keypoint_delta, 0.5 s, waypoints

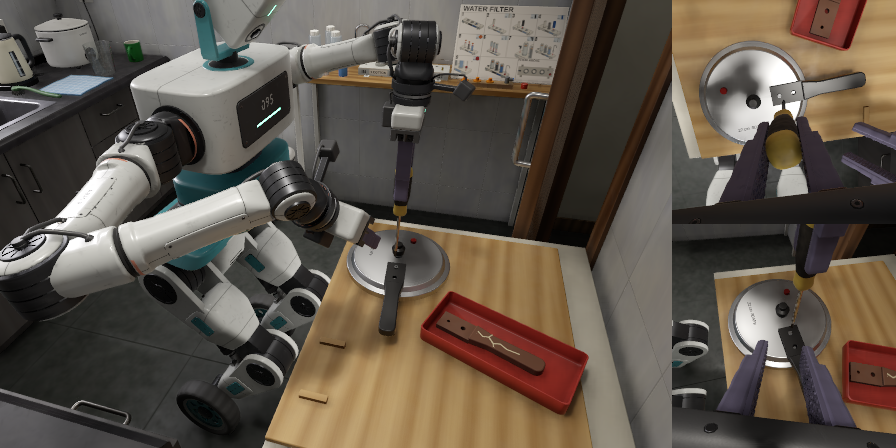R 34 491 630, 40 73 55, 81 0 -59, 36. L 112 446 713, -4 100 -7, -24 -8 -97, 29. Base. Camera 686, -2 59 81, 100 3 0

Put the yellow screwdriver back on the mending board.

R546451551486501500484502514 L534510582454461444445474382 B500500500
